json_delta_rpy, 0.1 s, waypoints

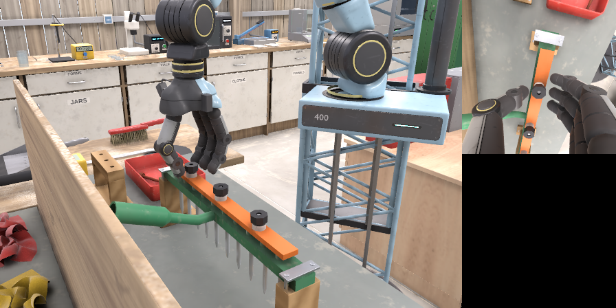R 529 -244 177, 0 -1 -100, -90 44 0, 39, tips 0 -32 176, 30 29 178, 0 30 179, -30 29 178. Camera 1210 144 495, -85 -38 -36, -40 92 -1

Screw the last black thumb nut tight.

{"arm": {"position": {"x": -0.9, "y": -0.5, "z": 0.2}, "rotation": {"roll": 0.1, "pitch": -0.1, "yaw": -1.4}, "grip": 0.22, "thumb": {"thumb_x": 0.0, "thumb_y": 3.0, "thumb_z": 0.0}, "index": {"index_x": 0.0, "index_y": -3.5, "index_z": 0.0}, "middle": {"middle_x": 0.0, "middle_y": -4.5, "middle_z": -1.0}, "ring": {"ring_x": 0.0, "ring_y": -2.5, "ring_z": 0.0}}}
